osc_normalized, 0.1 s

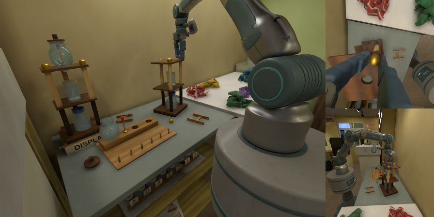R 692 -22 357, 0 -2 -100, -97 -25 1, 25. Base. Camera -227 411 453, 87 -27 -41, -32 -95 -6

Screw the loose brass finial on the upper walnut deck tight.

[0.005, 0.015, 0.000, 0.001, -0.003, -0.333, 0.52, 0.000, 0.000, 0.000]
